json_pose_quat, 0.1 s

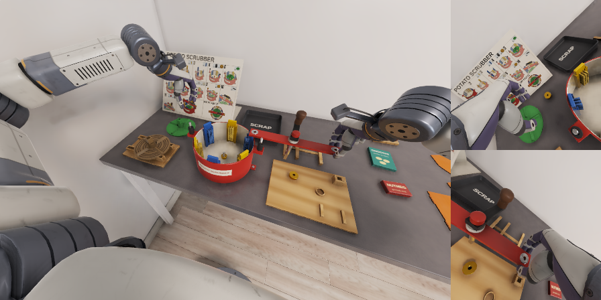R 546 -188 137, 0 0 -100, 100 1 0, 30, tips 15 25 124, 23 70 125, 7 70 125, -10 43 55, -22 42 51. L 572 343 188, 0 -1 -100, -99 16 0, 46, tips 15 -16 125, 24 -77 125, 6 -77 125, -10 -40 66, -21 -39 60. Base. Camera 125 27 478, 64 23 -73, 34 -94 0
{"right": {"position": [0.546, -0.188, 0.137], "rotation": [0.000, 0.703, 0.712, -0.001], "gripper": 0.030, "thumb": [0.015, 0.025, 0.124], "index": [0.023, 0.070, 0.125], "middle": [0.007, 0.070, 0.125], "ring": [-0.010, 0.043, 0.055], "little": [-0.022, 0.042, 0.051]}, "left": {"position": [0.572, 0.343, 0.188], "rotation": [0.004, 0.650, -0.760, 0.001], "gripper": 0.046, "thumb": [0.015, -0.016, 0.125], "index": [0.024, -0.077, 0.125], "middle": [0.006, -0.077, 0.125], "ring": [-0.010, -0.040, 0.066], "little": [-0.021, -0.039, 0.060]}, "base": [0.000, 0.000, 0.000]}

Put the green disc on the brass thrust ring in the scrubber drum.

{"right": {"position": [0.546, -0.188, 0.138], "gripper": 0.015, "thumb": [0.018, 0.051, 0.116], "index": [0.022, 0.056, 0.121], "middle": [0.006, 0.057, 0.120], "little": [-0.022, 0.042, 0.050]}, "left": {"position": [0.595, 0.397, 0.188], "rotation": [0.003, 0.653, -0.758, 0.000], "index": [0.024, -0.078, 0.125], "ring": [-0.011, -0.040, 0.066], "little": [-0.020, -0.039, 0.060]}}
